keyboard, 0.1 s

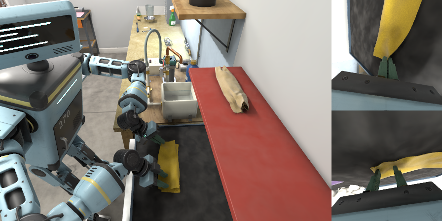R -1 729 385, 64 77 3, -6 0 100, 36. L -18 722 577, 66 75 4, -74 67 -5, 2. Base. Camera 746, 0 67 74, 100 0 0

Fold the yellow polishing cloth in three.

R> f1 x5 L> x2
